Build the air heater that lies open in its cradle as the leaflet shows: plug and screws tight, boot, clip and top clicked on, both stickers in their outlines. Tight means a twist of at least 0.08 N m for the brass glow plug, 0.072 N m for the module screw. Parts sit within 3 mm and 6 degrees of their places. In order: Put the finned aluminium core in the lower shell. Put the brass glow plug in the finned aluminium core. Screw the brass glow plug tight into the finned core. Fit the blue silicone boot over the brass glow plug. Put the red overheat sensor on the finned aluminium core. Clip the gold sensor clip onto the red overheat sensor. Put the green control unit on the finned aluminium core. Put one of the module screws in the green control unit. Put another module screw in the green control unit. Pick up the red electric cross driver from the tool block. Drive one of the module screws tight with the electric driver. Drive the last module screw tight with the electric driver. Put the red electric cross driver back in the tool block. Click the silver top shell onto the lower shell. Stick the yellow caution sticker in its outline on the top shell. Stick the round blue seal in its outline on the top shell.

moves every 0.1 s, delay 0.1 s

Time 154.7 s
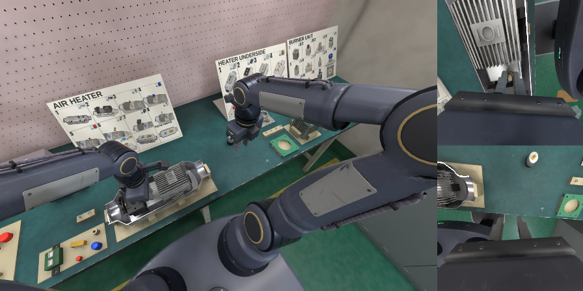C553 R515622338500600500578500563030e557533279 L438643302500600500515500401014e405540246 E471553

L500499499500556500500
L500499499500557500500
L500499499501557500500
L500499499501556500500
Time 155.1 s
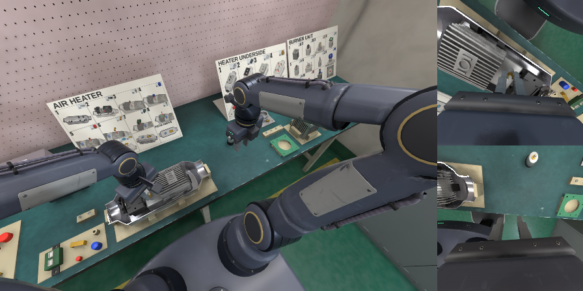C553 R515622338500600500578500563030e557533279 L438643302500600500438500421014e400543247 E471553

L500499499501553500500
L500499499500534500500
L500499499500514500500
hold
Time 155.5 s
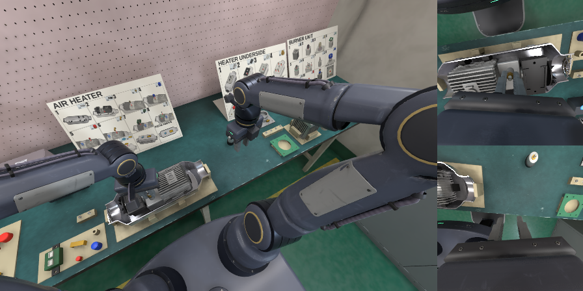C553 R515622338500600500578500563030e557533279 L438643302500600500403500478014e395546248 E471553

hold
L500498499500500500515
L500498499501500500507
hold
hold
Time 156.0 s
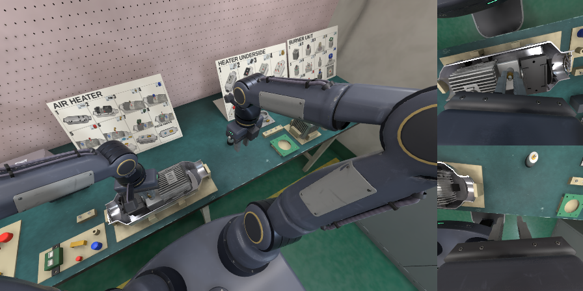C553 R515622338500600500578500563030e557533279 L438643302500600500402501480014e395546247 E471553

hold
hold
L500500499500496500500
L501500498499478500500
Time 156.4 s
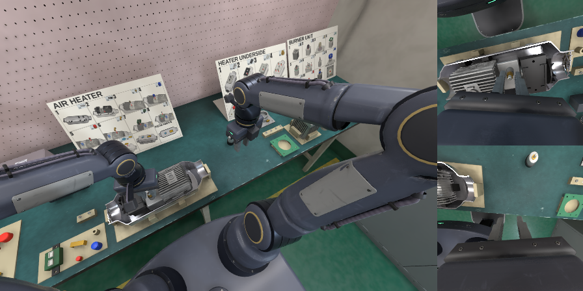C553 R515622338500600500578500563030e557533279 L437642302500600501402501479021e395546247 E471553

L501500498499457500500
L500500499500445500500
L500499499500444500500
L500499499500444500500
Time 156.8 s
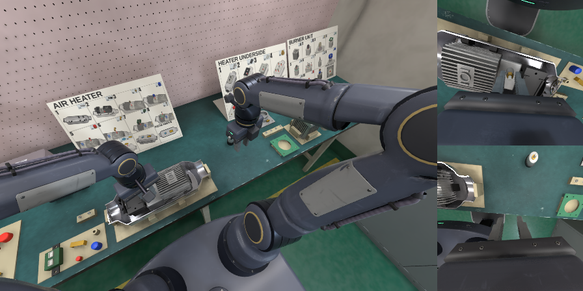C553 R515622338500600500578500563030e557533279 L437642302500600500431500428021e399543247 E471553

L500499499500443500500
L500499499500442500500
L500499499500443500500
L500500499500443500500
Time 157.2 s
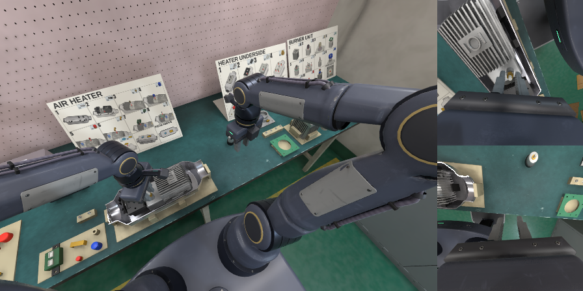C553 R515622338500600500578500563030e557533279 L438642302500600500505500400021e404540246 E471553

L500500499500444500500e508496499
L501499499500443500500
L500499499500443499500
L500499499500443499500
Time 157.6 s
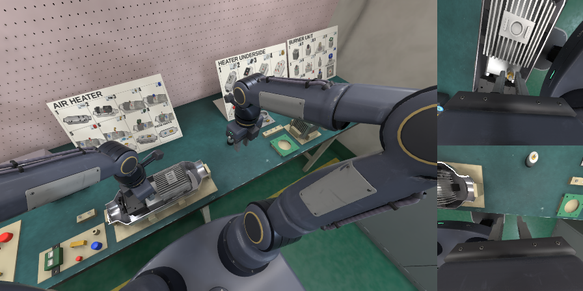C553 R515622338500600500578500563030e557533279 L438642302500600500575500433021e408538245 E471553

L500500499500443500500
L501499499500443500500
L500499499500443500500
L500499498500443500500
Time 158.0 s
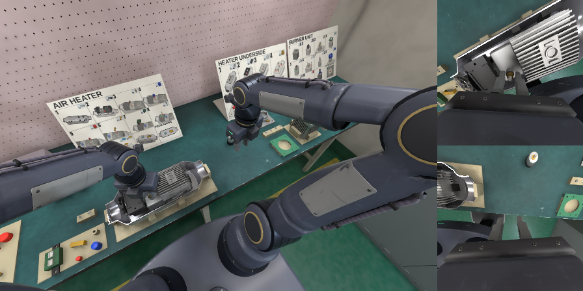C553 R515622338500600500578500563030e557533279 L438642302500600500600500508021e413536245 E471553

L500500499500443499500
L500500499500442499500
L500499499500442500500
L500499499500444500500
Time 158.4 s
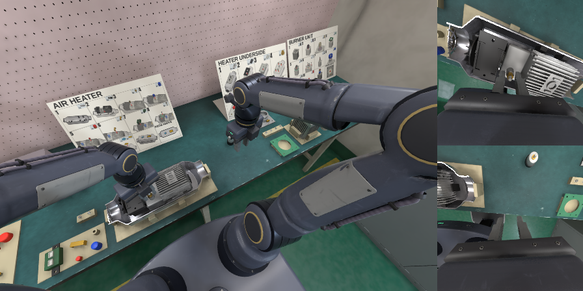C553 R515622338500600500578500563030e557533279 L437642302500600500563500578021e417534244 E471553

L500499499500444500500
L500500499500444500500
L500500499500443500500
L501499499500443499500
